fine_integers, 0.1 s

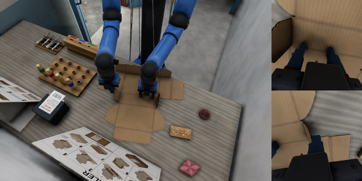R 564 -146 67, 0 1 -100, 0 -100 -1, 0. L 541 38 15, 0 0 -100, 0 -100 0, 55. Base. Camera 960 51 770, -50 -9 -86, -16 99 -1
56438,-14583,6681,-31320,20,0,0,54094,3777,1491,31414,-30,60,5496,0,0,0

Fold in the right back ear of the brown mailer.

56596,-11915,6368,-30116,24,11,0,54059,3832,687,31405,-39,27,5484,0,0,0
